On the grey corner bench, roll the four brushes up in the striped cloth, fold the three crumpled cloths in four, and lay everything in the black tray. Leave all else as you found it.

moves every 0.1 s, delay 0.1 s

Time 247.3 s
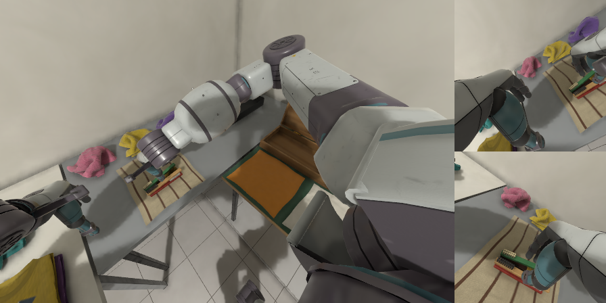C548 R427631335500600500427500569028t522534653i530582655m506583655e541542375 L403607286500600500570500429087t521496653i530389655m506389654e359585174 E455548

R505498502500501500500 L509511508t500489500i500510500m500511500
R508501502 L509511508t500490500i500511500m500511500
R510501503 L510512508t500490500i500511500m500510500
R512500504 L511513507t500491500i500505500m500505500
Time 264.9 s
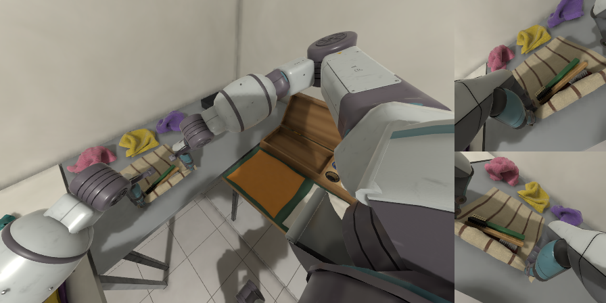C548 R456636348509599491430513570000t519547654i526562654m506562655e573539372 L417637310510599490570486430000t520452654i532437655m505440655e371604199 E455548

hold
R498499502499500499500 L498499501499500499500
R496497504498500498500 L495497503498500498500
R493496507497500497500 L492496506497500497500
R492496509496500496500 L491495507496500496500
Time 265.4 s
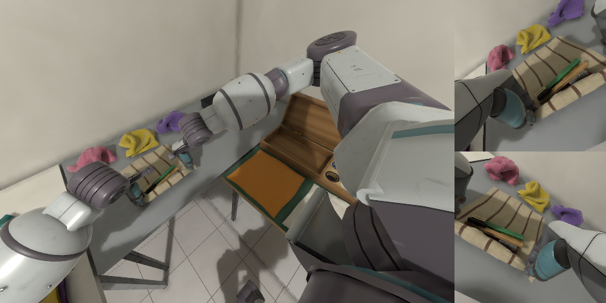C548 R455635349511599489430515570000t519547654i526562654m506562655e572539373 L416637310511599488569484430000t520452654i532437655m505440655e371604200 E455548

R491496510495500495500 L491496507496500496500
R491497511495500495500 L490496508496500496500
R491498510496500495500 L490497508495500496500
R491498510496500496500 L490498508496500496500
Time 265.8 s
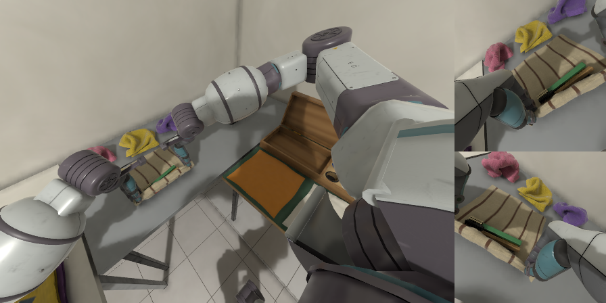C548 R452633352517597483432524569000t519547654i526562654m506562655e567537374 L412635313517597483568476431000t520452654i532437655m505439655e371602203 E455548

R491499510496500496500 L490499508496500496500
R491500510496500495500e484495502 L490499508496500496500
R491501510496500495500e484494502 L490500509496500496500
R491501510496500496500e486496502 L490501509496500496500
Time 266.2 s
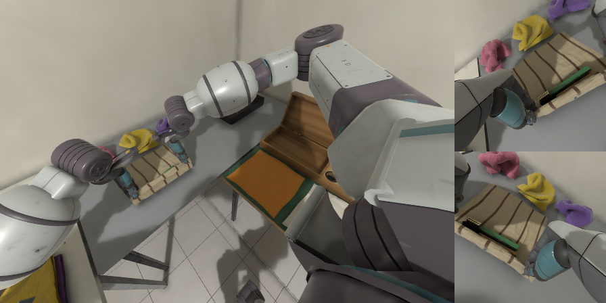C548 R448633356523594477433533567000t519547654i526562654m506562655e561535374 L408634317523594476566467433000t520452654i532437655m505439655e371601207 E455548

R492502510496500496500e485499501 L490502509496500496500e499495509
R491502510496500496500e485500501 L490502509496500496500
R490501511496500496500e484499501 L489500510496500496500
R492506509496500495500e482502501 L490505508496500496500
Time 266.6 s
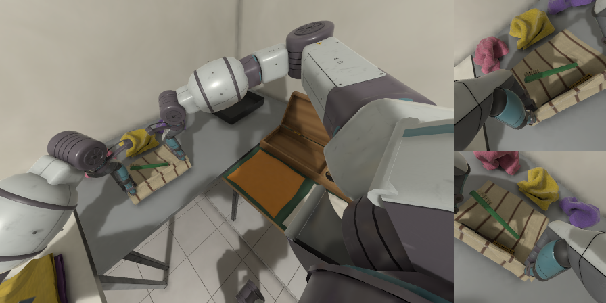C548 R444633360529591471436541565000t519547654i526562654m506562655e554534375 L405634321529591471564459435000t520452654i532437655m505439655e371598212 E455548

R492504509496500496500e486501501 L490503508497500496500
R493502508497500497500 L491502507497500497500
R496504506498500498500 L494504504497500498500
R497502505499500499500 L496501504
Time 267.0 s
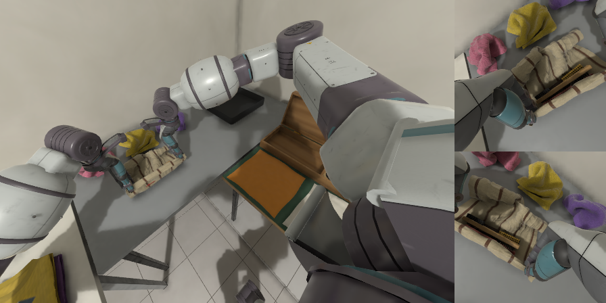C548 R441634363534587465438549562000t519547654i526562654m506562655e548534375 L402635323534587465561451438000t520452654i532437655m505439655e372598216 E455548

L498501502
R500501501500500499500 L499501500500500500500
hold
R501500500
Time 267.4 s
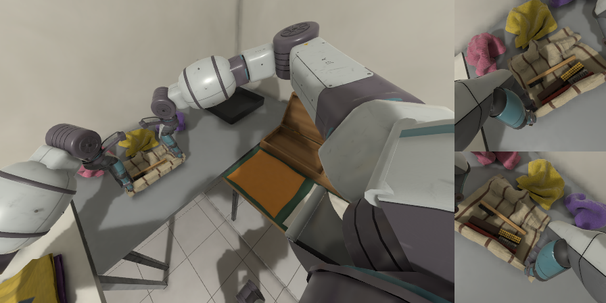C548 R440635364535586464439550561000t519547654i526562654m506562655e546535375 L400635325535587464561450438000t520452654i532437655m505439655e372597217 E455548

hold
hold
R502501499501500501500 L501501498
R503502498502500502500 L503502497501500502500
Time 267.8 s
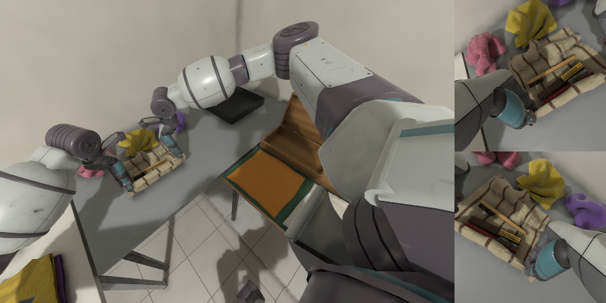C548 R440635364536586464439551561000t519547654i526562654m506562655e546535375 L400636325535587464561450438000t520452654i532437655m505439655e372597217 E455548

R506504496503500503500 L505503495503500503500
R508504494504500503500 L507503494504500503500
R508505493504500504500 L508504493504500504500
R507505493504500504500 L508504493504500504500
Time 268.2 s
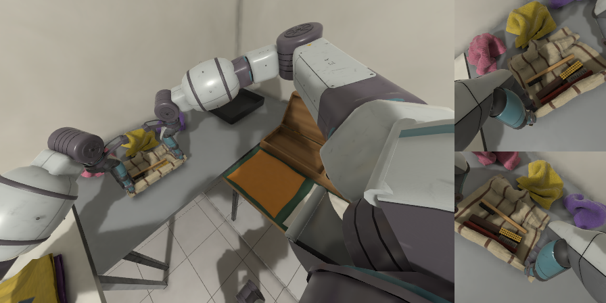C548 R442636362532589467438546563000t519547654i526562654m506562655e549535375 L402637323532589468562454437000t520452654i532437655m505439655e372599214 E455548

R508505493504500504500 L507504493504500504500
R507504493504500504500 L507504494504500504500
R507504493504500504500e511499499 L508504494503500503500
R507504493504500504500 L508504493503500503500
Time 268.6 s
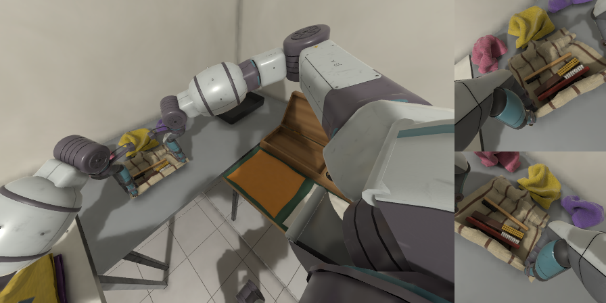C548 R445638360527592473435538566000t519547654i526561654m506562655e555536375 L405638321527593473565462434000t520452654i532437655m505439655e372601210 E455548

R507503493504500503500 L507503493504500504500
R508505492504500503500 L508504493504500504500
R507503493504500504500 L507502493503500503500
R507503493503500504500 L507503493503500503500
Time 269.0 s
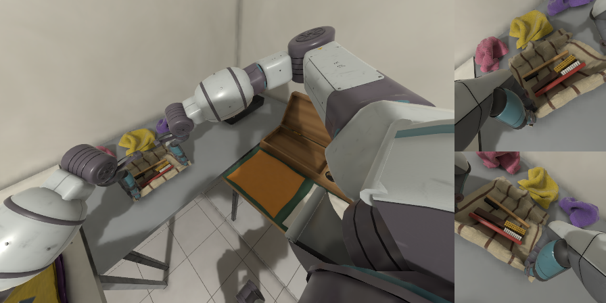C548 R448640357521596479433530568000t519547654i526561654m506562655e560538375 L408641318521595479567470432000t520452654i532437655m505439655e372603206 E455548

R507503492503500503500 L507503493503500503500e499501492
R507503492503500503500 L507503493503500503500e499501492
R507503493503500503500 L507502493503500503500e500502493
R507503493503500503500 L508503493503500503500e500503493
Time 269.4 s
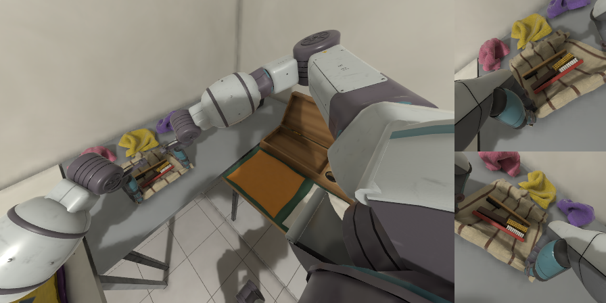C548 R450642354516597484432523569000t519547654i526561654m506562655e564540374 L411642315517597483568476431000t520452654i532437655m505439655e372604202 E455548

R507503493503500503500 L508503493503500503500
R507503492503500503500 L508502493503500503500
R507502493503500503500 L507502493503500503500
R507502493503500503500 L507502492503500503500
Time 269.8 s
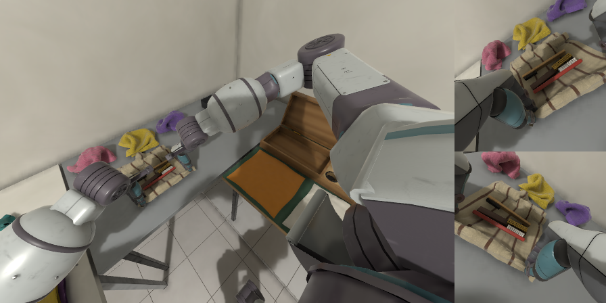C548 R453643351512598488431518570000t519547654i526561654m506562655e567541373 L414643313513598487569482430000t520452654i532437655m505439655e372605200 E455548

R508503493504500503500 L507503492503500503500
R508503492504500503500e508502499 L508502493503500503500
R508502492503500503500 L508502493503500503500
R507502493503500503500 L508502492503500504500
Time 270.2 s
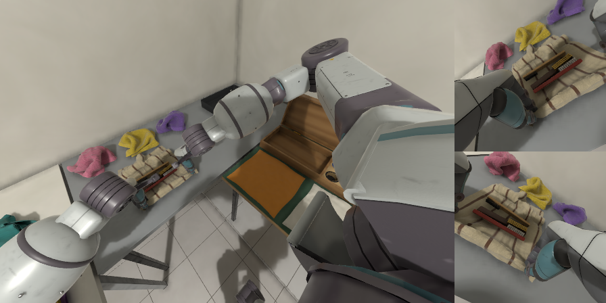C548 R456644348507600494430510571000t519547654i526561654m506562655e571544373 L417644309508599493570490430000t520452654i532437655m505439655e373607196 E455548

R507503492503500503500 L507502492503500504500
R507503492503500503500 L507502493503500503500
R507502494503500503500 L506502494503500502500
R506501495502500503500 L506501494502500502500
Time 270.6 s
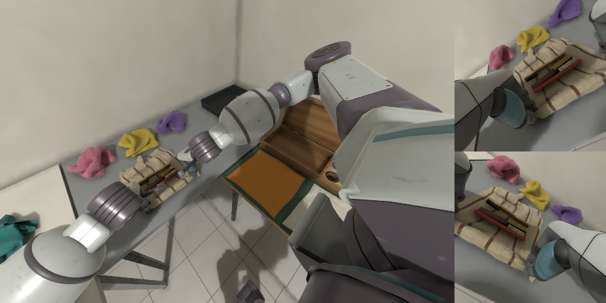C548 R459645345503600497430504571000t519547654i526561654m506562655e574546372 L420644307503600497571496429000t520452654i532437655m505439655e373609194 E455548

R504501496502500502500 L505501496502500502500
R503500497 L504501497
hold
R500500499 L500500500500500501500
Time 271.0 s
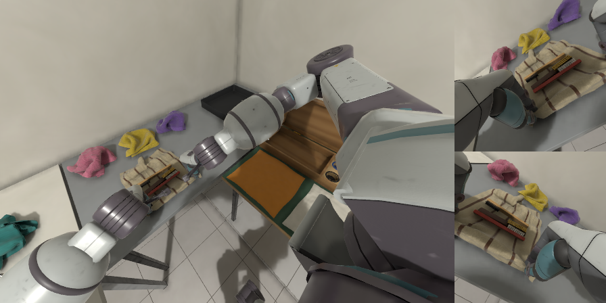C548 R460645343500600500430500571000t519547654i526561654m506562655e576547371 L422645305501600500571499429000t520452654i532437655m505439655e374610192 E455548

hold
L500500500500500500500
hold
hold
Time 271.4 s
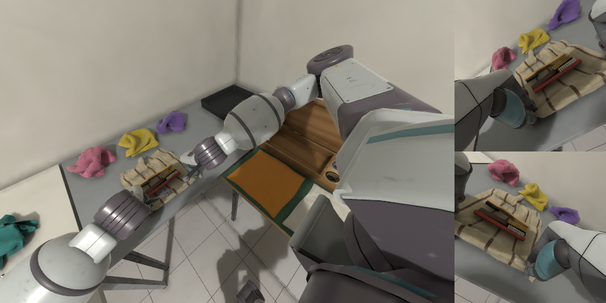C548 R461645343500600500430500571000t519547654i526561654m506562655e576547371 L422645305500600500571500429000t520452654i532437655m505439655e374610193 E455548

R501501500501500501500 L501500499e498497500
R502501499 L502500498501500501500
R504502497501500502500 L503501497502500502500
R504502496502500502500 L504502496
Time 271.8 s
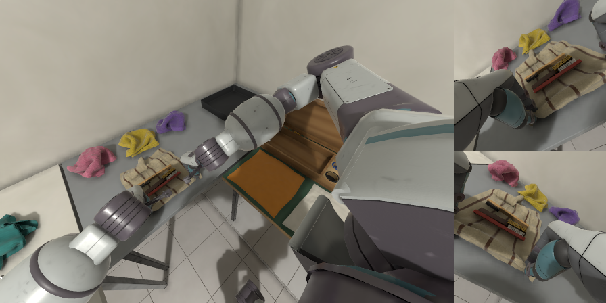C548 R461645343499600501430499571000t519547654i526561654m506562655e577548371 L422645304499600501571501429000t520452654i532437655m505439655e374610192 E455548

R504502495502500502500 L505502496502500501500
R504501495502500502500 L504502496502500502500
R504502496502500502500 L504502495502500502500
R504503496 L504502495502501502500
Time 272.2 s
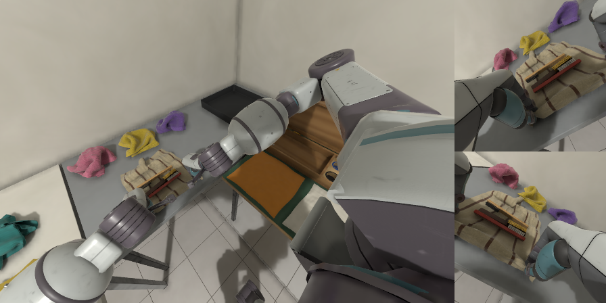C548 R463646341496600505430494571000t519547654i526561654m506561655e579550370 L424646302496600504571506429000t520452654i532437655m505439655e375611190 E455548

R504502496501500501500 L504502496
R503501496501500502500e501501499 L503502497501500501500
R502501497 L503501498501500501500
R501501499501500501500 L502501498501500501500
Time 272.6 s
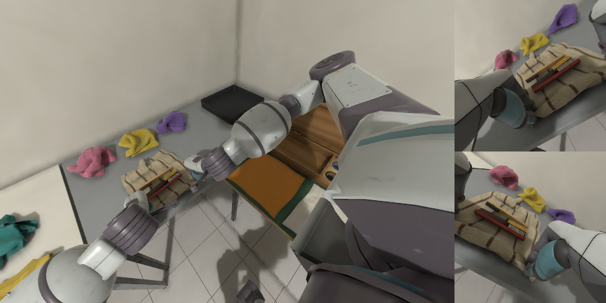C548 R464647339494600506430492571000t519547654i526561654m506561655e580551370 L425647301495600506570508429000t520452654i532437655m505439655e375612189 E455548

R501501500
hold
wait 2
Rt504524491i503487495m501495497 Lt504477491i497514494m501505496
Rt503507496i503500499m500508499 Lt502494496i498498499m501492499
